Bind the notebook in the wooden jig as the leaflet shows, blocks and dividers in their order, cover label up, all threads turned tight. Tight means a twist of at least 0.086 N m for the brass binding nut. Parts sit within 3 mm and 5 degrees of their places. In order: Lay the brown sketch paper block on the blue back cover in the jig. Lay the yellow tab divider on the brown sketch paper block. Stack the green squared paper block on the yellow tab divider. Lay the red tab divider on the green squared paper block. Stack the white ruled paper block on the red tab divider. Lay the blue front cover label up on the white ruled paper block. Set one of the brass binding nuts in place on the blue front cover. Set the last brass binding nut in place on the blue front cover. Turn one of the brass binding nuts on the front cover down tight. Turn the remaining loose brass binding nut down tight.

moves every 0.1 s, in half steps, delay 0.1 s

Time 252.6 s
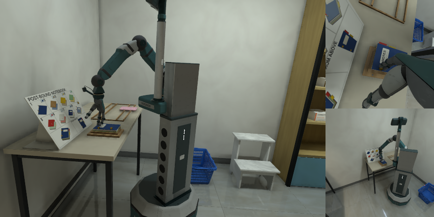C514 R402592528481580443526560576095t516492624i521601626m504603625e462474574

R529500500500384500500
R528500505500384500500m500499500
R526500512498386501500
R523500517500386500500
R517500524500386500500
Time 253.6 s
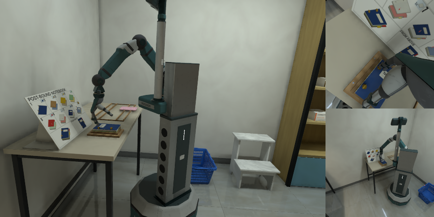C514 R414592538559580510421560487094t516492624i521601626m504601625e460474577

R483498523500382500500
R480500518500382500500
R476500513500380500500
R475500507500382500500
R473500499500380500500
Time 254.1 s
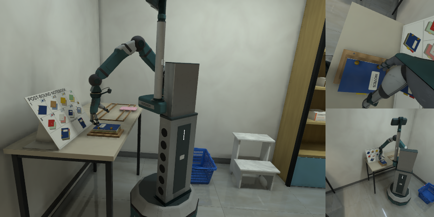C514 R407591544521580556472560425094t516492624i521601626m504601625e458476575

R473500493500378500500
R475500486500378500500
R481500482500376500500
R487500476500376500500
R493500475500376500500
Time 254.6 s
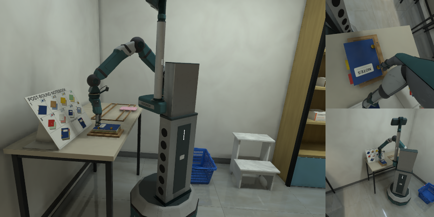C514 R399591541459580544554560441094t516492624i521601626m504601625e459477573

R499500473500378500500
R506500476500378500500
R513500478500378500500
R518500481500386500500
R513498488500428500500
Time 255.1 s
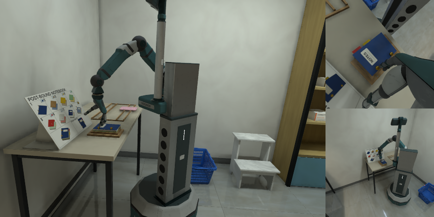C514 R399592532442580484577560521094t516492624i521601626m504601625e462475572

R505498496500472500500
R500500500
hold
hold
R492500502
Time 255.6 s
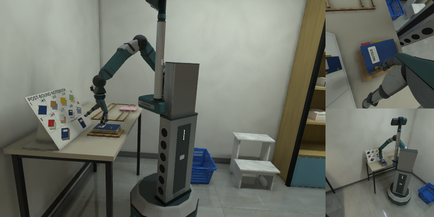C514 R401591531447580472571560537094t516492624i521601626m504601625e463474573

R483502505500502500500
R477506506500504500500
R479508506500504500500
R486510504
R494514500500502500500
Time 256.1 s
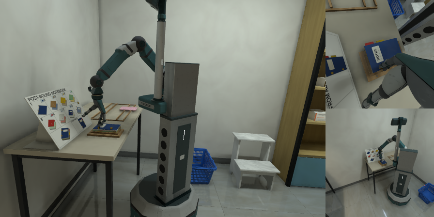C514 R396593532446580473572560536094t516492624i521601626m504601625e460476572

R498514499
R498512501500508500500
R496512509500548500500i500502499
R495512520499592502500
R497510528499616502500i499505498
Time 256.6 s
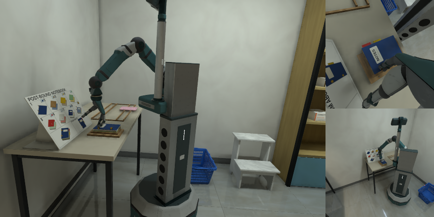C514 R396594535441581493580559511091t516492624i522597626m504600625e458478572

R502510531499622502500i499506498m500502500
R510510530499624502500i499507498
R518510526499622502500i499508497
R525508522499622502500i499510497
R528508517501622502500i499510497m501503500
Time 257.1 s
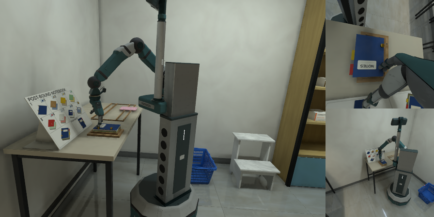C514 R400594544465580549547560435090t516492624i521595626m503600625e457478573

R530508511500622500500i499510498
R532508504500622500500
R534506497500622500500i500512498
R533506491500620500500i501514497
R528506482499618498500i502517495
